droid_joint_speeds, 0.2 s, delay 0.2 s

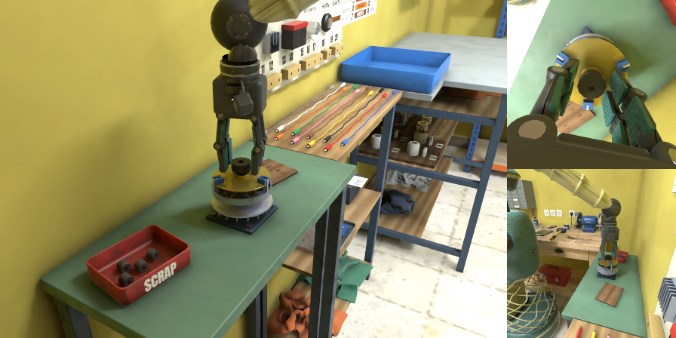R joints 151 15 18 99 -26 -58 103, 745 -195 968, 1 0 -100, 98 18 1, 43. Torso joints 447. Camera 473 424 1294, 33 -83 -46, -93 -37 -1

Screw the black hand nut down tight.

[0.00, 0.00, -0.01, 0.00, 0.00, 0.00, 0.00, 0.97, 0.000]
